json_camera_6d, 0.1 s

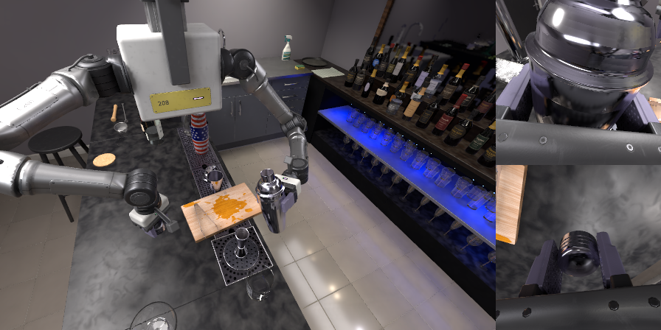R -277 185 674, -5 74 67, -44 58 -68, 40. L 74 111 682, -60 51 -62, -77 -18 61, 83. Base. Camera 1745, 5 -74 -67
{"right": {"position": [-0.277, 0.185, 0.674], "rotation": [0.896, 0.332, -0.296, -0.442, 0.582, -0.683], "gripper": 0.040}, "left": {"position": [0.074, 0.111, 0.682], "rotation": [-0.193, -0.843, -0.502, -0.774, -0.184, 0.606], "gripper": 0.083}, "base": [0.000, 0.000, 0.000]}

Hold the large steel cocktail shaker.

{"right": {"position": [-0.286, 0.224, 0.705], "rotation": [0.896, 0.330, -0.298, -0.441, 0.581, -0.684], "gripper": 0.031}, "left": {"position": [0.092, 0.144, 0.672], "rotation": [-0.324, -0.838, -0.439, -0.782, -0.023, 0.623], "gripper": 0.073}, "base": [0.000, 0.000, 0.000]}
